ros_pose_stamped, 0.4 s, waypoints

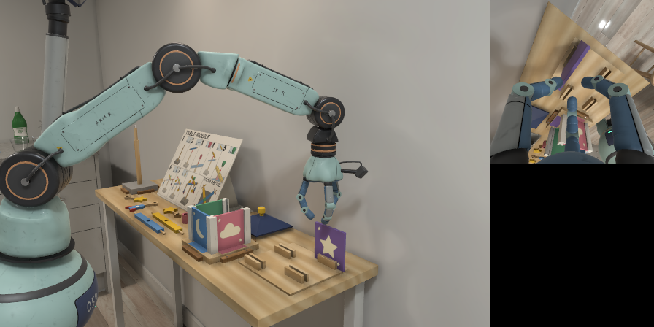R 603 33 135, -1 0 -100, -84 -54 1, 34, tips 0 -25 146, 22 13 147, -21 12 147. Base. Camera 335 -856 462, 9 97 -21, 100 -10 -2
pose: {position: {x: 0.6026, y: 0.0326, z: 0.1346}, orientation: {x: 0.877, y: -0.480, z: -0.005, w: 0.002}}
gripper: {position: 0.0341}
thumb: {thumb_x: 0.0000, thumb_y: -0.0254, thumb_z: 0.1463}
index: {index_x: 0.0217, index_y: 0.0125, index_z: 0.1466}
middle: {middle_x: -0.0213, middle_y: 0.0125, middle_z: 0.1466}
base: {forward: 0.0000, left: 0.0000, turn_left: 0.000}

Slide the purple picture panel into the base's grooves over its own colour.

pose: {position: {x: 0.6186, y: 0.0223, z: 0.1267}, orientation: {x: 0.864, y: -0.503, z: -0.001, w: 0.003}}
gripper: {position: 0.0342}
thumb: {thumb_x: 0.0000, thumb_y: -0.0252, thumb_z: 0.1463}
index: {index_x: 0.0217, index_y: 0.0127, index_z: 0.1465}
middle: {middle_x: -0.0214, middle_y: 0.0130, middle_z: 0.1467}
